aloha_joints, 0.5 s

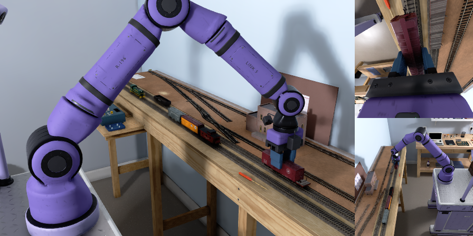R joints 4 38 -18 98 16 47 61, 841 -250 94, 0 1 -100, 100 -1 0, 36. Camera 133 -961 590, 43 84 -34, 88 -47 -3
[0.062, 0.666, -0.319, 1.710, 0.283, 0.814, 1.066, 0.38]

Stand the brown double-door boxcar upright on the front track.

[0.152, 0.739, -0.304, 1.669, 0.302, 0.782, 0.982, 0.35]
